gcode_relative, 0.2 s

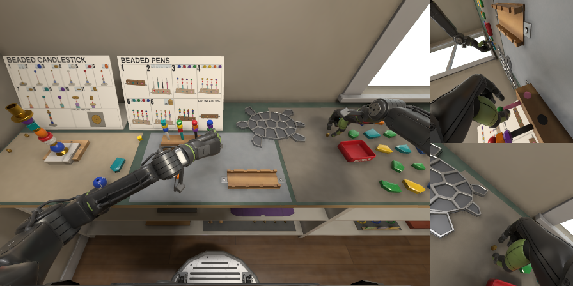R 607 -494 36, -1 0 -100, 100 -1 -1, 13, tips 15 27 124, 16 67 125, 6 44 74, -10 40 66, -22 39 60. L 518 19 90, 92 0 -40, 0 100 -1, 11, tips 15 -28 124, 15 -65 125, 6 -43 74, -10 -40 66, -21 -39 60. Base. Head 0 50. Camera 100 -2 564, 64 0 -77, 0 -100 0

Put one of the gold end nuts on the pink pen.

T1 G91 G1 X2.9 Y0.1 Z-4.3 A0.0 B0.0 C0.0 S13.6
T2 G91 G1 X0.0 Y0.0 Z0.0 A0.0 B0.0 C0.0 S10.7
